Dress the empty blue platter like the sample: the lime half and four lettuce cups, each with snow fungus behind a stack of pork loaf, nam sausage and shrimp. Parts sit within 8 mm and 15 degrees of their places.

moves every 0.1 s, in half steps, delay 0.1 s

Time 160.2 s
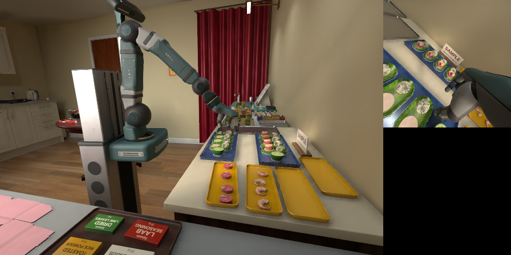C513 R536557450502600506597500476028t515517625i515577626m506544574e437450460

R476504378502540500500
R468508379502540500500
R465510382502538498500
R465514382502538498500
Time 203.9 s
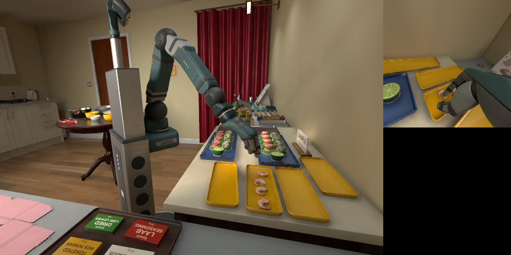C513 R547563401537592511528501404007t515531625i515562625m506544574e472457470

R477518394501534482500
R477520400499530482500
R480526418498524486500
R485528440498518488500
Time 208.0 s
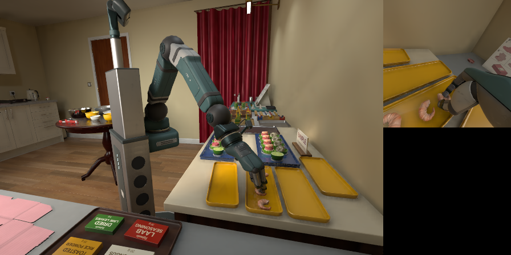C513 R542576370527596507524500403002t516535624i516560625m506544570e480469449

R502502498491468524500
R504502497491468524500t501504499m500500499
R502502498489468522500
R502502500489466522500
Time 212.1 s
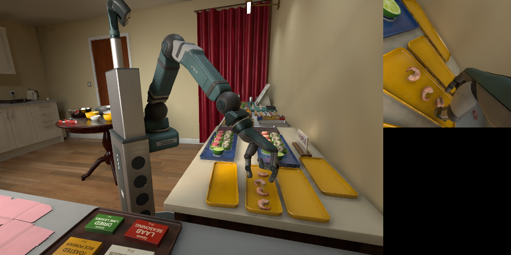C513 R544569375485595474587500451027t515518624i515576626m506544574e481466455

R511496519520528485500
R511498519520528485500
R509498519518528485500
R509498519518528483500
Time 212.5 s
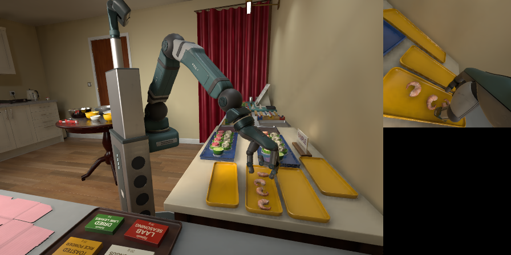C513 R546569379491599490576500435027t515518624i515576626m506544574e481465456

R507498519516530482500
R507498519516530482500
R507500521516528482500
R509502521514528482500
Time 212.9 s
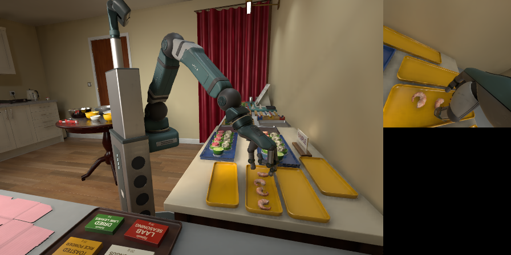C513 R548568383503600502560500420027t515518624i515576626m506544574e480464457

R507502521513528480500
R507502521511528478500
R507504523511528478500
R507506523509526478500
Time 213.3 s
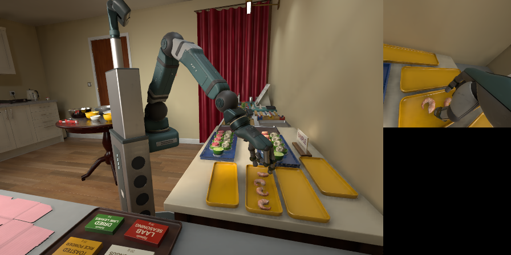C513 R551569389521597510541500409027t515518624i515576626m506544574e479463460

R505506521509524478500
R505506518505518481500
R504506514504514485500
R503504510
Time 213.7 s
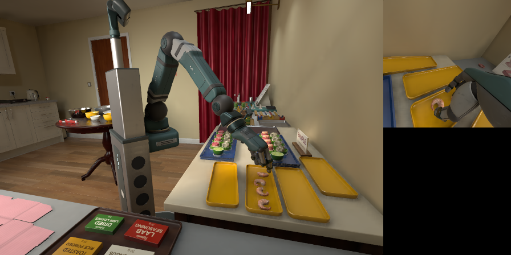C513 R552570392534593510529500404027t515518624i515576626m506544574e479462461

hold
R500500502500500500500
hold
R500502500
R500516498
R500528498
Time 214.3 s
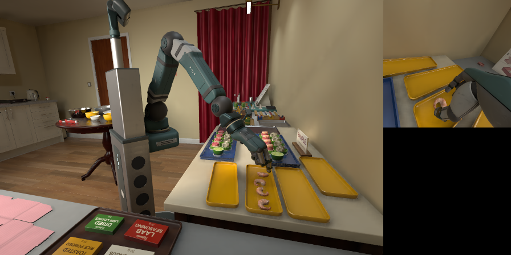C513 R552570393537592510527500404027t515518624i515576626m506544574e479462461

R500532500
R500524500
R500514500
hold
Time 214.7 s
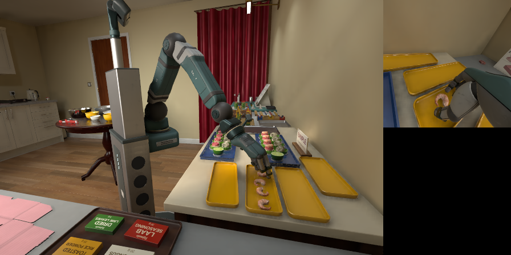C513 R552576393536593510527500404027t515518624i515576626m506544574e481464459

hold
Rt500506500i500494500
hold
Ri500493500
Rt500505500i500493500
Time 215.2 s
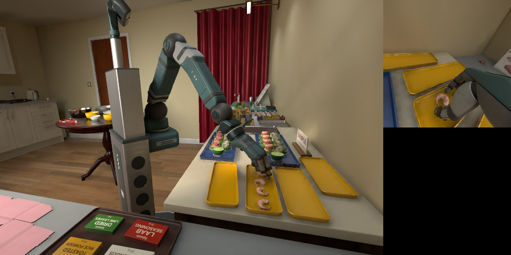C513 R552576393537593510527500404022t515521625i515573626m506544574e482464459

Rt499505500i500493500
Ri500493500
R500504502t500505500i501492500
Rt500505500i501492500
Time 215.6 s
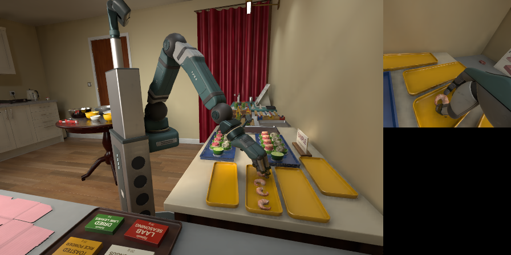C513 R552576393537592510527500404014t515526625i515566626m506544574e482464459

Rt500505500i501492500
Rt499502500i500496499
Rt500504499i501494498m500500499
Rm500500497
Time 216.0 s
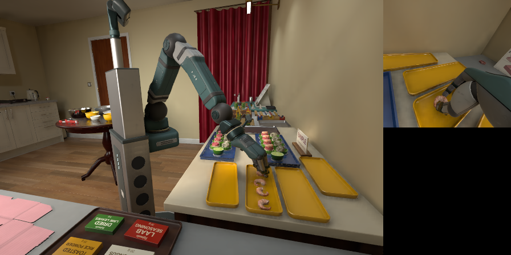C513 R552576393537592510527500404009t516528625i516561627m506544574e482464459

hold
Rm500500497
hold
hold
R500502502497490508500
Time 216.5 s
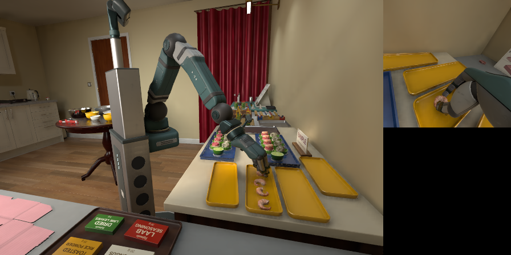C513 R552576393537592510527500404009t516528625i516560626m507544570e482464459

R502502502494480517500
R505502503493474521500
R503502504491472522500
R503502506489470522500
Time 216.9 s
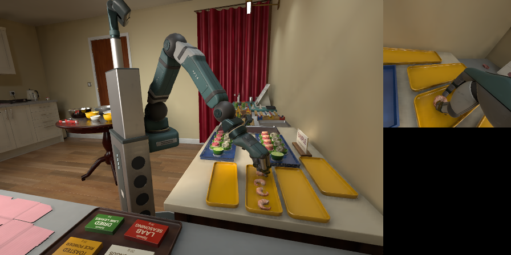C513 R553576393527596511537500407009t517528625i516560626m507544570e482465459

R503502506489468522500
R503502506489468520500
R503502506487468520500
R503502506486468518500
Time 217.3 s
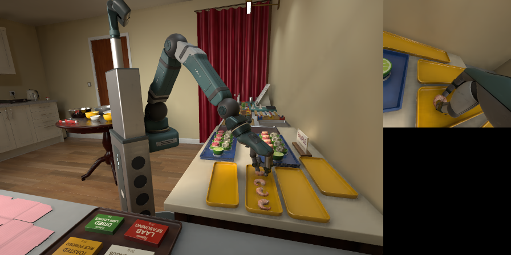C513 R552576394510599507556500417009t517528625i516560626m507544570e483465459

R503502508486468516500
R503502508484468516500
R503504506484466516500
R503504506482468515500
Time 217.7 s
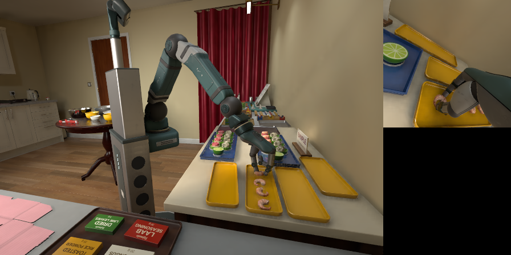C513 R553576395498600498573500432009t517528625i516560626m507544570e483465460

R501504506482468515500
R501504506482470513500
R501504506481470511500
R501504506481474511500
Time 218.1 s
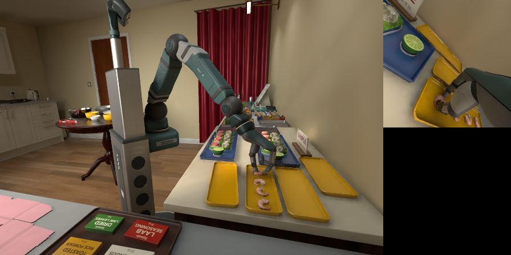C513 R553576395491598484586500450008t516528625i516559626m507544570e484465460

R501504504483478509500t499504499i500496499m500500499
R500504502491486505500t500503499
hold
hold
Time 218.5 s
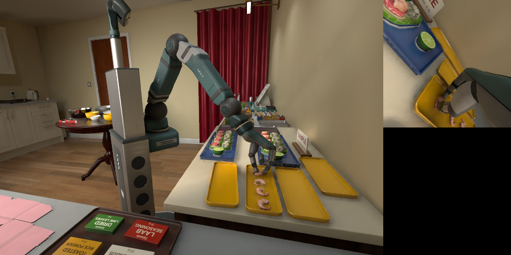C513 R553576395489595471593500464004t515531624i516556625m507544569e484464461

R500502498506508497500
R501502494511516494500
R503502492517522493500
R503502492517524491500
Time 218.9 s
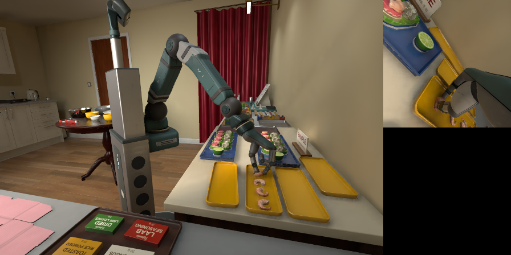C513 R553576395489596475591500459003t515531624i516555625m507544569e484465461

R501502492517526489500
R499502494515524490500
R499502494513522492500
R499502496511518492500
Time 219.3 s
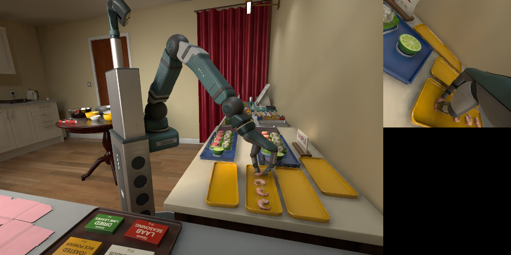C513 R553576394493599489582500443003t515531624i516555625m507544569e484465459

R500502498507512495500
hold
hold
R500500500
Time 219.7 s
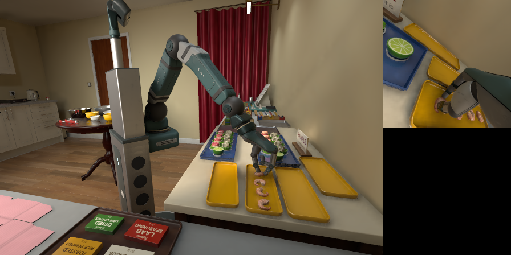C513 R553576394495600494578500437003t515531624i516555625m507544569e484466459

Rt500501500i500499500
R500498500t500499500i500501500
R500496500t500496500i500503500
R500488500i500504500
R500478500i499504500
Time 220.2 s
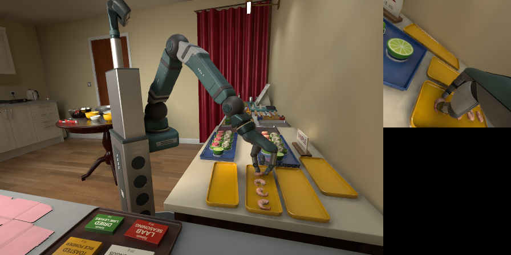C513 R553575394495600494578500437007t515528624i516557625m507544569e484465459

R500472500t500501500i499506500m500500502
R498474500m500499503
R500482500m500499503
Ri499502501m500500502
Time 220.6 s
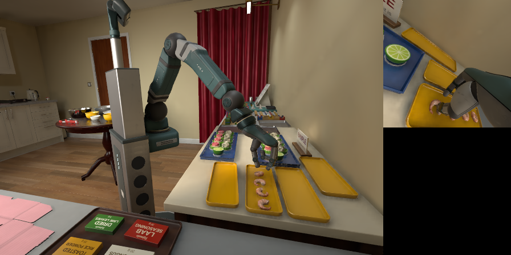C513 R553570394495600494578500437009t515529624i515562625m507543571e482464461

R500500500i500502501m500500502
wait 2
Rt500495502i499506501
Rt500483503i499519502
Rt500473502i499529501
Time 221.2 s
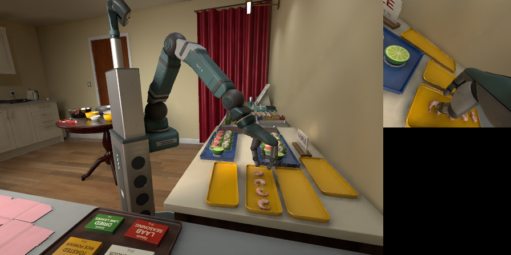C513 R553570394495600494578500437011t515528624i515566626m507543574e482463461

Rt500465498i500530498
Rt501473496i501523496
hold
hold
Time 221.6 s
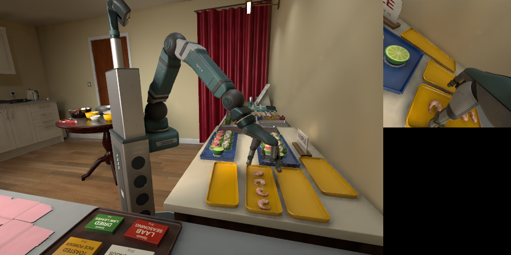C513 R553570394495600494578500437062t515494625i515599626m507543574e482463461

hold
R500500498500502500500t500501500i500499500
R497498490504506497500t500515501i500488501
R491498481505514495500t500517498i500487501
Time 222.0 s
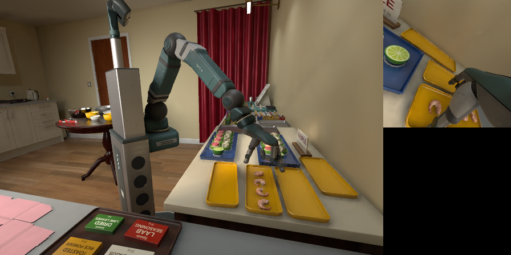C513 R553570394495600494578500437070t516488623i515604624m507543574e482463461

R486496472507520493500t499515495i500489499
R483496464509526491500t500512489i500490490
R482496458510530488500t500511485i500487482
R480498457510530486500t500506490i501489484
